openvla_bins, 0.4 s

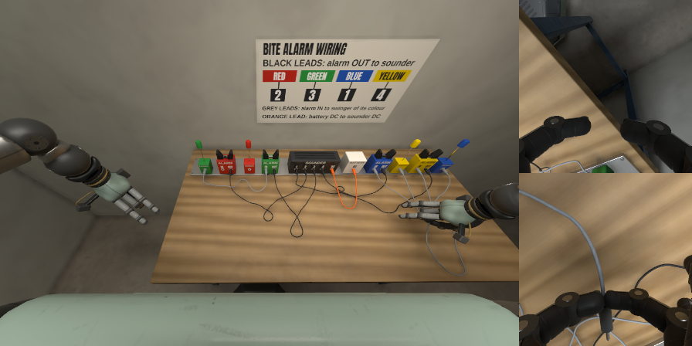R 590 171 604, -2 47 88, -87 -45 21, 0, tips 0 -10 129, 23 81 144, 0 6 131, -23 80 144. L -426 96 606, 13 54 83, -77 -47 43, 25, tips 0 22 129, 23 -103 129, 0 -20 131, -23 -102 129. Base. Head 0 52. Camera 663, 0 -62 -79

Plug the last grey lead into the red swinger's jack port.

46 153 108 126 110 121 0 128 126 130 128 126 129 128 130 130 128 127 128 128 128 128 128 128 128 50 128 128 128 128 128 128 128 128 128 128 128 128 128 128 128 128 128
